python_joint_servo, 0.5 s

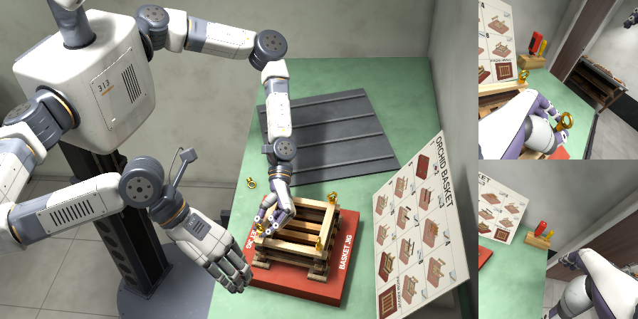R joints 106 61 -93 102 -105 71 -136, 598 -303 429, 0 0 -100, 100 0 0, 96, tips 15 -12 123, 21 106 124, 4 106 125, -13 107 122, -28 104 102. L joints 63 35 -100 89 -4 8 143, 521 -41 170, -30 -85 -44, -95 31 4, 5, tips 16 -33 124, 16 -60 126, 7 -45 64, -10 -43 57, -22 -41 52. Torso joints 840. Base. Camera 968 -679 1198, -43 57 -70, 86 49 -12
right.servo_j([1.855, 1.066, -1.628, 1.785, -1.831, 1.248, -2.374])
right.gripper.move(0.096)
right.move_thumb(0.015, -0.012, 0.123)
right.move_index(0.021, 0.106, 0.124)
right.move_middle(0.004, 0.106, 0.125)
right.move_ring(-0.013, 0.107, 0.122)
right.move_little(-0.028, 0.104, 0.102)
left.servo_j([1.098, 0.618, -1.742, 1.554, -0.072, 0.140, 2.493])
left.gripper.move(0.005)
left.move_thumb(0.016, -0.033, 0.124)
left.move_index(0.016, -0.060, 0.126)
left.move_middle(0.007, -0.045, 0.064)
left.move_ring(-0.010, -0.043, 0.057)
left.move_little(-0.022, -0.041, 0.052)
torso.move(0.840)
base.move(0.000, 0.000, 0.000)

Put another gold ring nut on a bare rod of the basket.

left.servo_j([0.924, 0.617, -1.551, 1.513, -0.102, 0.213, 2.365])
left.gripper.move(0.000)
left.move_thumb(0.017, -0.038, 0.122)
left.move_index(0.016, -0.054, 0.124)
left.move_little(-0.021, -0.041, 0.052)
